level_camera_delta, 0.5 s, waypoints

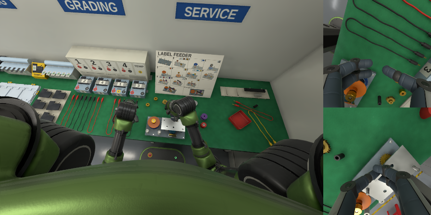R 72 699 260, 8 99 -8, 66 -11 -74, 0, tips 0 -5 144, 12 0 144, -12 7 145. L -169 700 270, 0 100 0, -26 0 97, 18, tips 0 18 130, 12 -17 130, -12 -17 131. Base. Camera 785, 0 91 42, 100 0 0

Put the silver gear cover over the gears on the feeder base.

R500502500t500515492i500489494m500479488 L500500500500500500499t500500500i500500500m500500500 B500500500
